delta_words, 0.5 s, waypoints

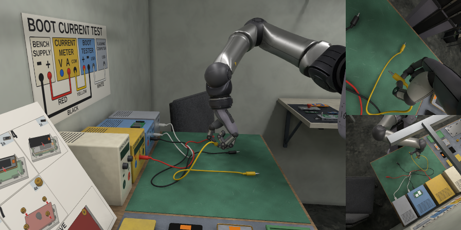R 119 287 708, -47 88 8, 82 47 -32, 2, tips 16 28 90, 16 46 91, 5 38 53, -9 36 46. Base. Camera 1200, 0 26 96, 100 1 0

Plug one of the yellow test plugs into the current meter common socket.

R left 52 up 1 away 24 tipaway 16 ccw 34 tipleft 7 close 2t501509496i501492495m500500500r500500500 B500500500
